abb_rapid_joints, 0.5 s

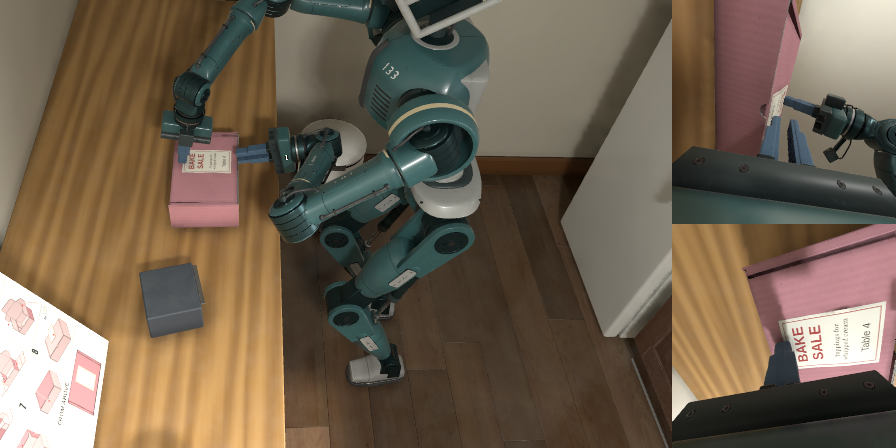R joints 99 1 -119 64 103 -64 -32, 568 5 92, 18 0 -98, -98 -2 -18, 0. L joints 62 15 -111 118 -21 -109 15, 428 10 106, 98 0 -20, 20 1 98, 12. Torso joints 381. Base. Camera 391 1154 1227, -12 -64 -76, -99 7 10
T_ROB_R: MoveAbsJ [99.4,1.3,-119.3,63.8,103.3,-63.5,-31.8], vmax, fine, tool0;
T_ROB_R: g_MoveTo 0.0;
T_ROB_L: MoveAbsJ [62.4,14.7,-110.8,117.9,-21.5,-108.7,15.2], vmax, fine, tool0;
T_ROB_L: g_MoveTo 12.0;
Set_torso [381.0];
Set_base [0.0,0.0,0.0];

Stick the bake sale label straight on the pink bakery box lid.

T_ROB_R: MoveAbsJ [101.1,3.5,-120.5,73.1,100.9,-61.3,-24.9], vmax, fine, tool0;
T_ROB_L: MoveAbsJ [73.2,42.8,-97.8,136.6,7.2,-93.8,7.0], vmax, fine, tool0;
T_ROB_L: g_MoveTo 50.0;
Set_base [0.1,0.0,0.0];
